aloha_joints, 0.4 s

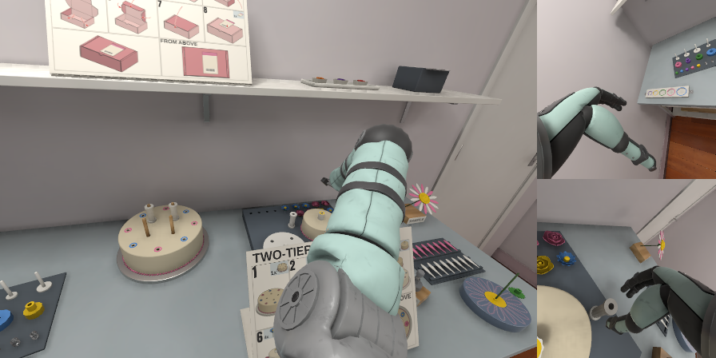R joints 41 117 -112 71 116 -41 106, 41 -829 127, 0 0 -100, -59 -80 -1, 44, tips 13 11 105, 20 68 106, 5 67 105. L joints 15 131 17 98 147 -85 47, 408 364 507, 0 0 -100, -100 0 0, 81, tips 13 10 103, 18 -89 104, 3 -90 105. Torso joints 280. Base. Head -66 27. Camera 75 -85 615, 32 -81 -48, -91 -41 8
[0.255, 2.286, 0.304, 1.707, 2.563, -1.486, 0.825, 1.00, 0.013, 0.010, 0.103, 0.018, -0.089, 0.104, 0.003, -0.090, 0.105, 0.707, 2.038, -1.953, 1.236, 2.023, -0.714, 1.853, 0.55, 0.013, 0.011, 0.105, 0.020, 0.068, 0.106, 0.005, 0.067, 0.105, 0.280, 0.000, 0.000, 0.000, -1.149, 0.468]

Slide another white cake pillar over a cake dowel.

[0.255, 2.286, 0.304, 1.707, 2.563, -1.486, 0.825, 1.00, 0.013, 0.010, 0.103, 0.018, -0.089, 0.104, 0.003, -0.090, 0.105, 0.676, 1.965, -1.986, 1.196, 2.022, -0.651, 1.872, 0.55, 0.013, 0.011, 0.105, 0.020, 0.068, 0.106, 0.005, 0.068, 0.105, 0.280, 0.000, 0.000, 0.000, -1.148, 0.468]
